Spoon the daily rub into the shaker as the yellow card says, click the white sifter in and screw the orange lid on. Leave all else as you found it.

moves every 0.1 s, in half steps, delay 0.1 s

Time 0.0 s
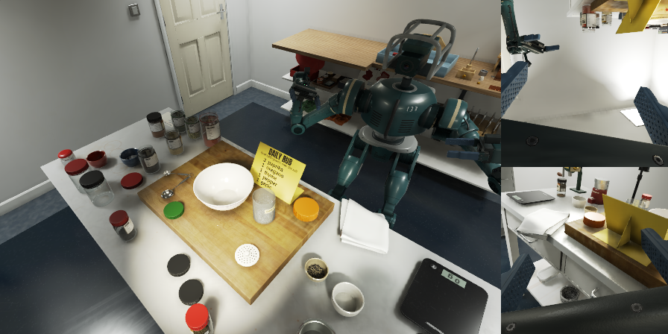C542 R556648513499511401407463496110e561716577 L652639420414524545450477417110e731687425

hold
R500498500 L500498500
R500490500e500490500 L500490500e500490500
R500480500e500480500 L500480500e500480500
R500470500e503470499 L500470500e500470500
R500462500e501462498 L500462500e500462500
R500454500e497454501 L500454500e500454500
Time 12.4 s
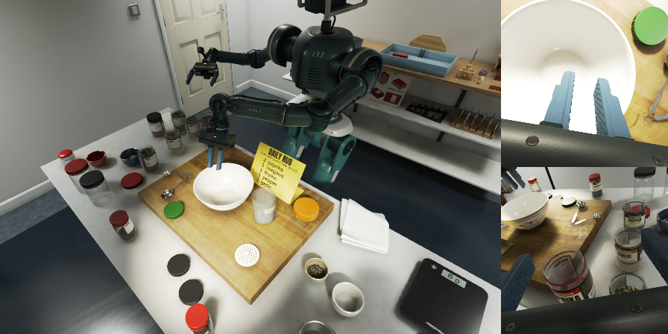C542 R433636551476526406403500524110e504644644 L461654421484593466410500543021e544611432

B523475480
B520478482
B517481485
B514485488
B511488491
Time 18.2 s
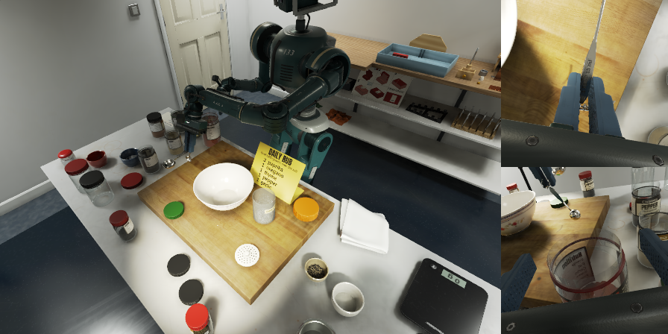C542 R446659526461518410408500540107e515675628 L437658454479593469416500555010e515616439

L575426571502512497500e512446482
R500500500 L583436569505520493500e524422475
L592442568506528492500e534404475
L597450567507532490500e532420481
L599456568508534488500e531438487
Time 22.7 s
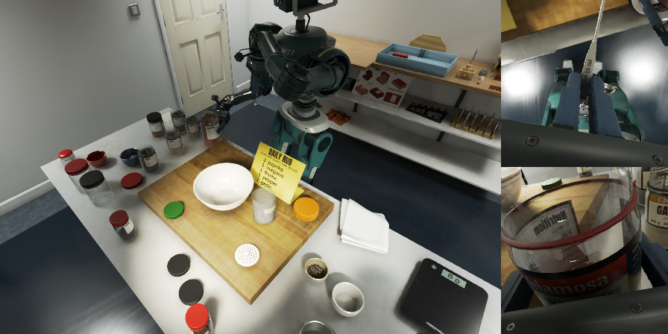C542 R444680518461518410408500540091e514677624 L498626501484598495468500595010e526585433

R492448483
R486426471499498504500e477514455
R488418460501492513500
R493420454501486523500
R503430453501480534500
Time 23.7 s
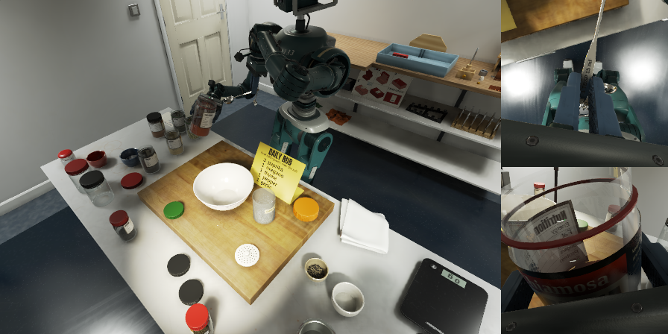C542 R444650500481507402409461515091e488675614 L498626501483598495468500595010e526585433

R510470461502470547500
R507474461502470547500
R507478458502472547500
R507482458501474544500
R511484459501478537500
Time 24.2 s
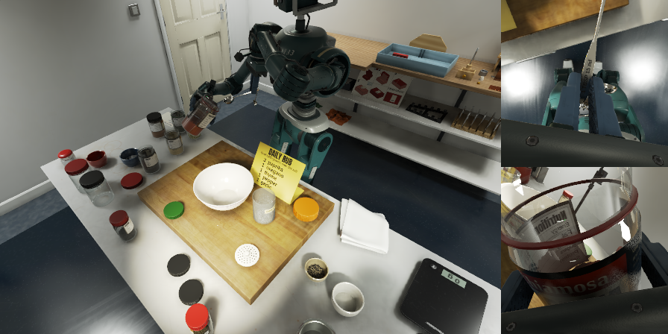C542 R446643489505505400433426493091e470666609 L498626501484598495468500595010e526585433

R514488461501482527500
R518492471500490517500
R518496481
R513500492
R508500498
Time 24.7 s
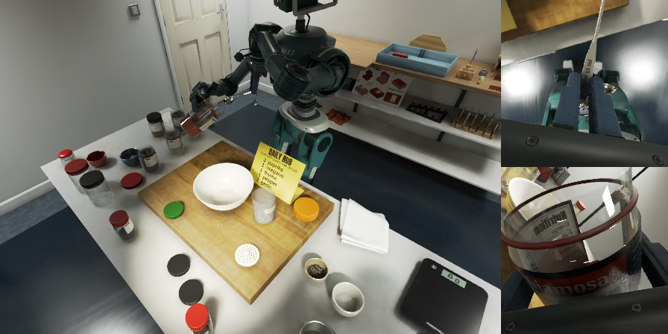C542 R450641480517509402452413484091e465664599 L498626501484598495468500595010e526585433

hold
hold
hold
hold
hold
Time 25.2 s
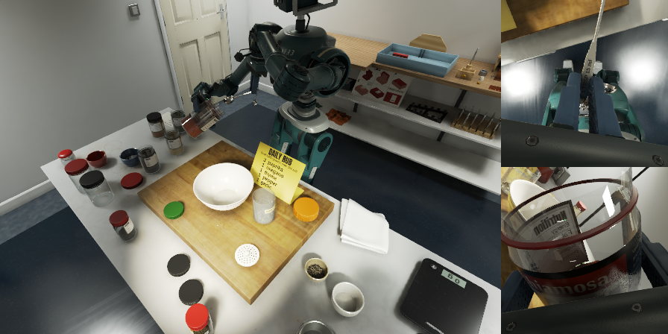C542 R451641479517509402452414484091e465664599 L498626501484598495468500595010e526585433

R500496500499498509500 L497502501499500497500
R502490501495498518500 L496504499501500496500
R503482502488500531500 L489508498502500494500
R503476502486502541500 L486510495503500492500
R501472503485500546500 L482514495503500492500
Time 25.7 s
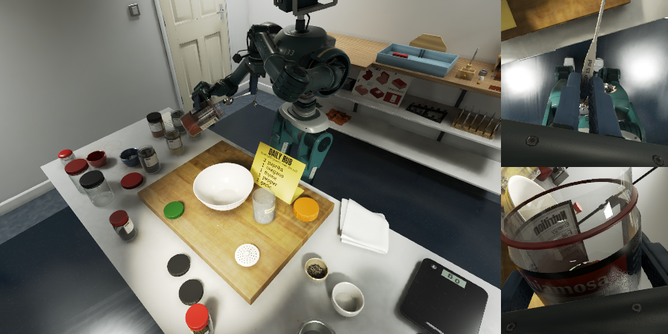C542 R451639480516507402464408488091e465664599 L497627501486599495468500595010e525586433

R501470503484500547500 L477518491
R502472501484500545500 L465520488497500508500
R500474500486500541500 L454522485495500518500
R500476500488500535500 L451524483492500522500
R500478500489500526500 L451524483493500524500
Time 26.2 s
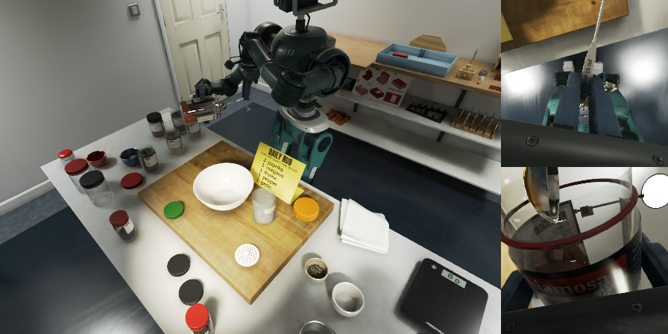C542 R451632480515500401504400501091e465664599 L489632498484599495468500595010e524590433

R500486500494500515500 L457524485492500526500
R500492500497500508500 L463522487492500526500
L466518489491500523500
R500500500 L470516491492500522500
R500504500502500494500 L476510493496500517500
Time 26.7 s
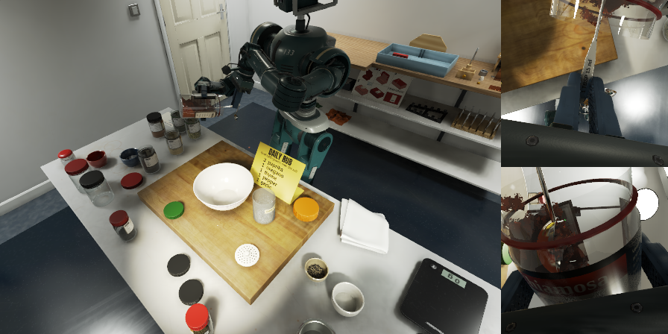C542 R451629480515497401518402506091e465663599 L478638494463592487468500595010e525593432

R502510501505500486500 L483504493498500506500
R503518499509498477500 L493494495502500489500
R502524501511498466500 L502486501507500476500
R502526501513500460500 L511482505509500472500
R502528501513502460500 L519484508510500475500
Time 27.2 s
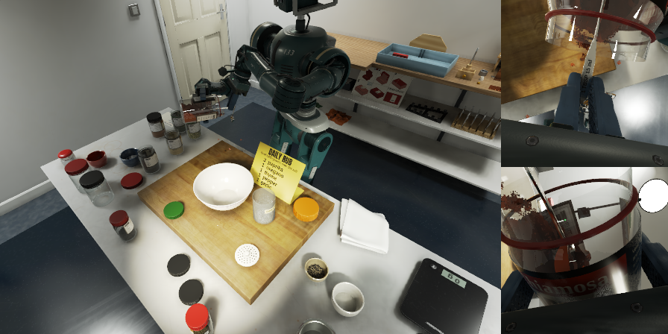C542 R451633480515500401501400500091e465664599 L474638493465593488468500595010e524594432

R506528502513500463500 L529488510508500478500
R508526503513500463500 L535488512506500485500e503490499
R506522502512500469500 L546482515504500488500e506484499
R506516502508500474500 L555476519e507478500
R506512502506500480500 L563470521501500496500
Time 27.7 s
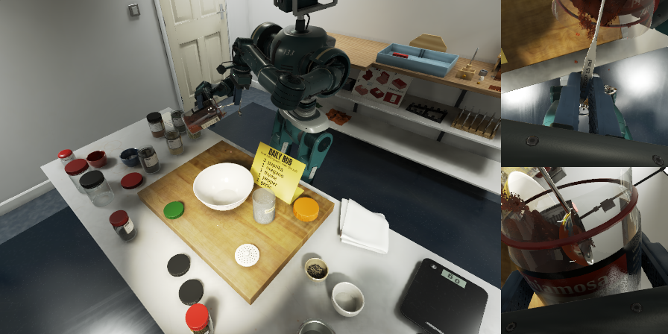C542 R453640481516506401467406489091e466665601 L482634496482598494468500595010e524591432

R505510503506500485500 L565466523
R503508502505500489500 L555470519
R502504501503500492500 L541478514
R503502499501500496500 L523488509
hold
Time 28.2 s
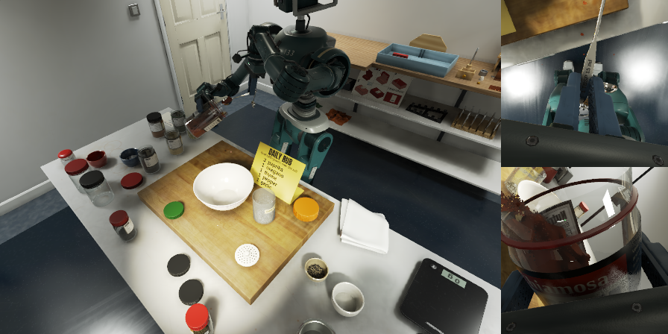C542 R454643481517509402454413484091e467665601 L497626501484598494468500595010e526585433

hold
R500498500500500500500 L500500500
hold
hold
hold
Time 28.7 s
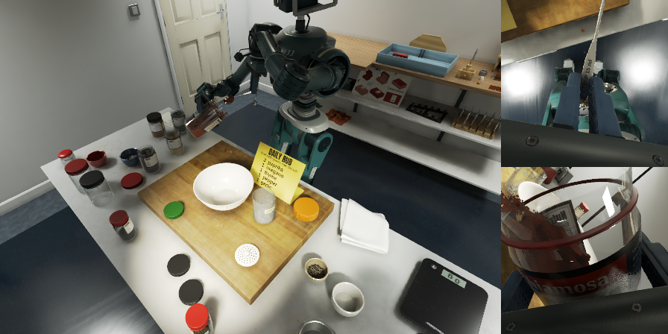C542 R454643481517509402453413484091e467665601 L498626501484599494468500595010e526584433

R497494501497500508500 L497502498501500498500
R496490499494500515500 L494504498502500497500
R494482498492500526500 L489508498503500492500
R492476497489500534500 L485510494502500489500
R492474497488500535500 L477510491502500489500
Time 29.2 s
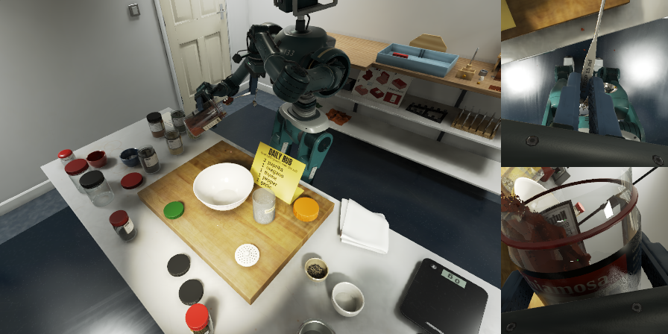C542 R453641481516507402462408487091e466665601 L497627501487599496468500595010e525586433

R492476497487500533500 L471510490504500491500
R494482498489500526500 L462508488503500492500
R496488499494500520500 L455506484
R498492499496500512500 L454508485499500502500
R498492499497500508500 L459510486498500506500
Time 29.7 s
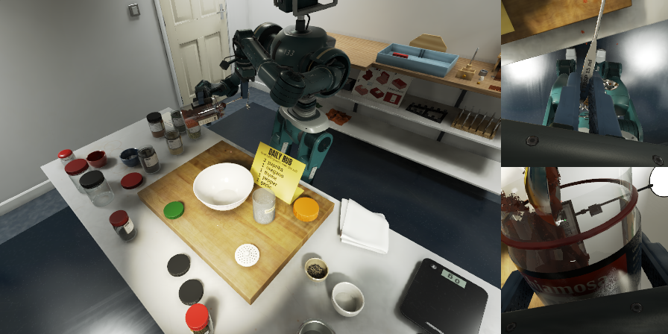C542 R451636480515502401488401496091e465664600 L488629498495600498468500595010e523590433

L466514489498500511500
L471516490495500514500
L477518491494500515500
R502500501 L482516495496500517500
R502502501502500497500 L488512496497500515500
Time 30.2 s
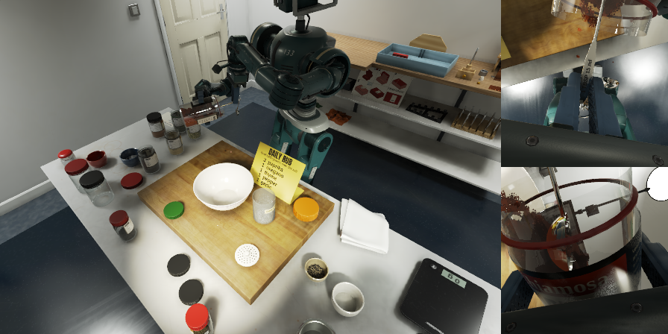C542 R451635480515501401491400497091e465664599 L479633495486599495468500595010e523592433

R502506501503500492500 L492510497496500512500
R502508501502500489500 L497508501496500509500
R502510501505500486500 L503504502
R504512501506500480500 L512498504501500498500
R506516502509500477500 L520492506502500494500
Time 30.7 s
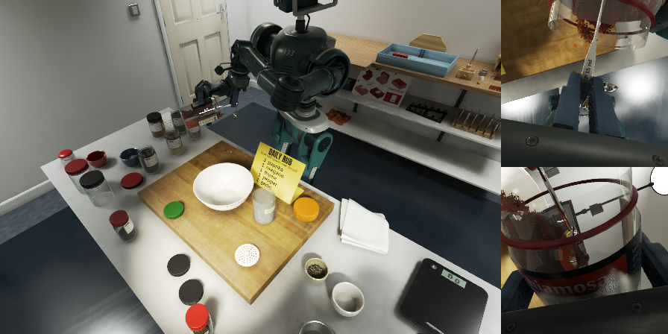C542 R451636480515503401483402495091e466665600 L477636494476597492468500595010e523593433

R506518502508500474500e500498507 L532486510502500489500
R506516502508500474500 L541480514502500489500
R506514502509500477500 L555474519502500494500
R508512503508500481500 L565468523e510468500
R506508502505500486500 L561468520501500498500
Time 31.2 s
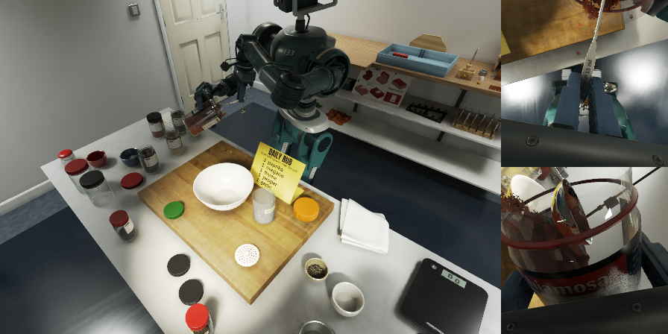C542 R453641481516507402461409487091e466664601 L487632497483598494468500595010e524590433

R503506502502500489500 L551474518
R502504501503500492500 L534484511
R500502500501500496500 L515492506
hold
hold
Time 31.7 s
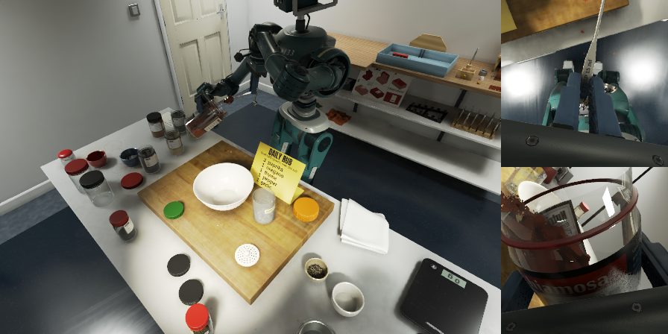C542 R454643481517509402453413484091e466665602 L498626501483598494468500595010e526585433

L500500500
hold
hold
R500494500498500506500 L498502499501500498500
R498488499494500515500 L494504498501500496500
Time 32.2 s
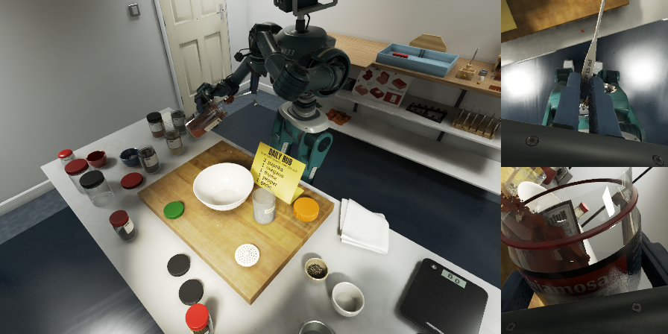C542 R454643481517509402453413484091e466665602 L498626501484598494468500595010e526585433

R494482498491500528500 L488506496503500492500
R491476499489500534500 L483510496504500491500
R489474498487500537500 L477512491504500491500
R492474497488500535500 L471512490503500492500
R494478498491500530500 L461512486
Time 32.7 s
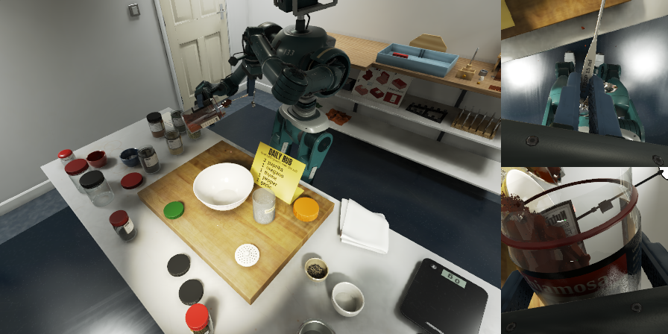C542 R452638481515504401475403492091e466664601 L495628500491600497468500595010e525588433

R497482498493500524500 L454512485
R498488499493500517500 L451514483498500503500
R498492499494500513500 L453518484497500508500
L456520487495500514500
R500498500 L460522487494500515500
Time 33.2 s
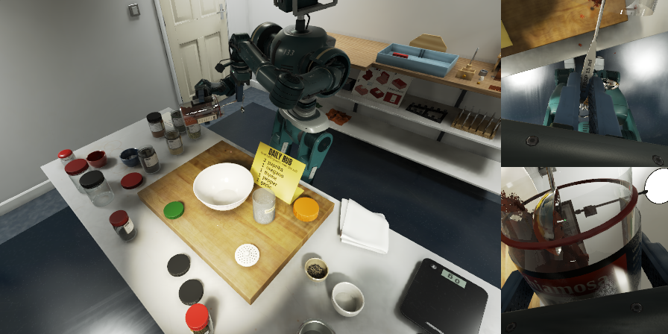C542 R451634480515501401496400499091e465664600 L483632496491600497468500595010e523592433

L466522489495500518500
L472518491495500518500
L480514494496500517500
R502502501501500498500 L485508494496500512500
R502504501503500492500 L492502497
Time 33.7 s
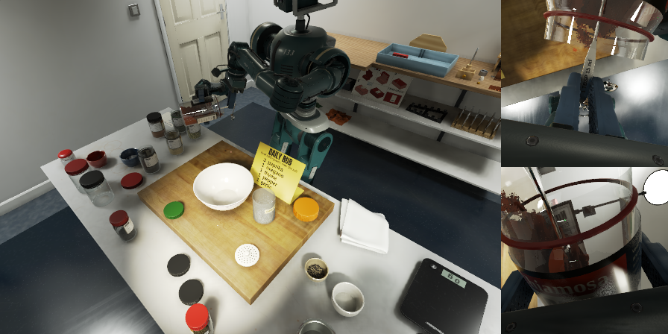C542 R451634480515501401496400499091e465664599 L474637493476597492468500595010e523594433

R502508501504500488500 L498496499
R503512502507500483500 L508490503501500496500
R504516501508500478500 L520488506503500492500
R506518502509500472500 L531488512502500489500
R508522503510500468500 L541488514504500488500
